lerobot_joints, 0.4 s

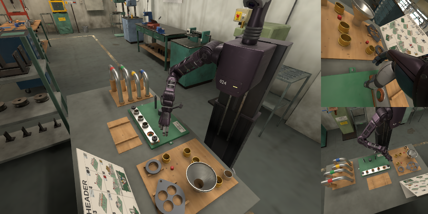R joints -11 53 -23 124 37 -50 4, 340 -188 92, 1 -2 -100, 80 61 -1, 55, tips 12 5 105, 20 73 105, 6 73 105, -8 34 55, -18 33 48. Torso joints 762. Base. Camera 785 266 741, -53 -60 -60, -76 65 1
{"j1.pos": -10.8, "j2.pos": 53.4, "j3.pos": -22.8, "j4.pos": 124.1, "j5.pos": 37.5, "j6.pos": -49.8, "j7.pos": 3.7, "grip.pos": 68, "thumb_x.pos": 12.4, "thumb_y.pos": 5.5, "thumb_z.pos": 104.6, "index_x.pos": 20.0, "index_y.pos": 72.9, "index_z.pos": 105.5, "middle_x.pos": 5.6, "middle_y.pos": 73.0, "middle_z.pos": 105.1, "ring_x.pos": -8.1, "ring_y.pos": 34.3, "ring_z.pos": 54.8, "little_x.pos": -18.2, "little_y.pos": 32.9, "little_z.pos": 48.5, "t1.pos": 761.7, "forward.pos": 0.0, "left.pos": 0.0, "turn_left.pos": 0.0}

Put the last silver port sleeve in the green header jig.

{"j1.pos": -4.3, "j2.pos": 40.9, "j3.pos": -34.8, "j4.pos": 127.6, "j5.pos": 28.9, "j6.pos": -60.1, "j7.pos": -0.3, "grip.pos": 68, "thumb_x.pos": 12.6, "thumb_y.pos": 5.2, "thumb_z.pos": 104.6, "index_x.pos": 20.0, "index_y.pos": 73.1, "index_z.pos": 105.5, "middle_x.pos": 5.6, "middle_y.pos": 73.1, "middle_z.pos": 105.1, "ring_x.pos": -8.1, "ring_y.pos": 33.3, "ring_z.pos": 55.2, "little_x.pos": -18.2, "little_y.pos": 32.9, "little_z.pos": 49.5, "t1.pos": 762.0, "forward.pos": 0.0, "left.pos": 0.0, "turn_left.pos": 0.0}
